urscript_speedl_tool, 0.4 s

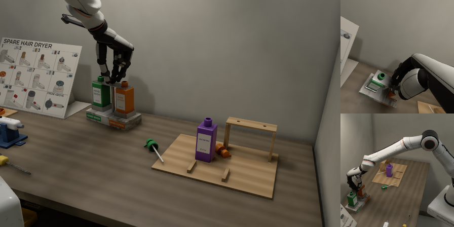R -204 306 1101, -1 100 0, 57 1 82, 19, tips 20 46 177, 34 86 178, 9 86 178, -15 61 79, -31 59 72. Base. Camera 1306, 1 37 93, 100 -4 0

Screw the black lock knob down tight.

speedl(in_tool([0.002, 0.001, 0.000, 0.00, 0.02, 1.44]), a=5)
rq_move(248)
set_thumb([0.000, 0.000, 0.000])
set_index([0.000, 0.000, 0.000])
set_middle([0.000, 0.000, 0.000])
set_ring([0.000, 0.000, 0.000])
set_little([0.000, 0.000, 0.000])
set_base([0.000, 0.000, 0.000])
